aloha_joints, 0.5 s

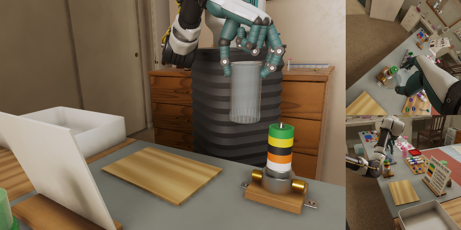R joints 40 23 92 52 -104 -36, 548 -284 246, 0 0 -100, 63 78 0, 48, tips 15 13 124, 24 75 125, 6 77 125, -10 41 57, -22 41 51. Torso joints 406. Camera 964 -537 296, -93 24 -27, 26 96 -5
[0.694, 0.408, 1.614, 0.915, -1.810, -0.629, 0.50, 0.015, 0.013, 0.124, 0.024, 0.075, 0.125, 0.006, 0.077, 0.125, -0.010, 0.041, 0.057, -0.022, 0.041, 0.051, 0.406]

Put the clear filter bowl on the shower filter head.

[0.883, 0.232, 1.360, 0.814, -1.886, -0.873, 0.35, 0.017, 0.038, 0.120, 0.022, 0.062, 0.123, 0.006, 0.064, 0.121, -0.010, 0.042, 0.056, -0.022, 0.042, 0.050, 0.406]
